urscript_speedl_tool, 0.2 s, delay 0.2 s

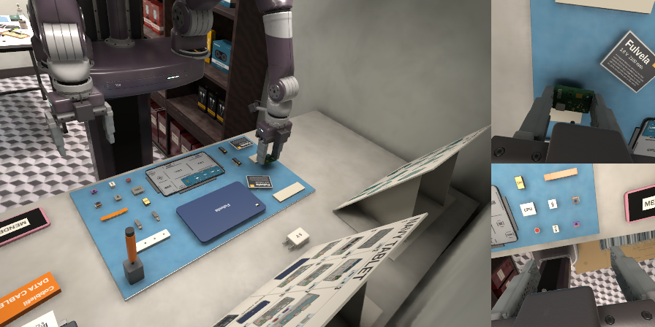R -308 424 569, 1 100 -1, -76 0 -65, 94. L 146 525 739, 1 100 0, -81 1 -58, 50. Base. Camera 578, 9 60 79, 99 -14 0

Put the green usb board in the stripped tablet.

speedl(in_tool([0.001, 0.002, 0.001, 0.00, 0.00, 0.00]), a=5) # right
rq_move(0) # right
speedl(in_tool([-0.093, 0.214, -0.005, -0.01, 0.01, -1.22]), a=5) # left
rq_move(132) # left
set_base([0.000, 0.000, 0.00])
